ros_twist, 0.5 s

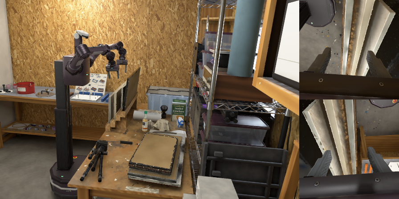R 392 -72 453, 8 34 -94, -100 7 -6, 70. L 416 268 456, 3 -34 -94, 100 -7 5, 70. Base. Camera 751 -2219 861, -1 96 -27, 100 3 6

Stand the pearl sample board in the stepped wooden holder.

right_twist: {linear: {x: 0.002, y: -0.001, z: 0.000}, angular: {x: 0.00, y: 0.00, z: 0.00}}
right_gripper: {position: 0.070}
left_twist: {linear: {x: -0.004, y: -0.002, z: 0.001}, angular: {x: 0.00, y: 0.00, z: 0.00}}
left_gripper: {position: 0.070}
cmd_vel: {linear: {x: 0.000, y: 0.000}, angular: {z: 0.000}}
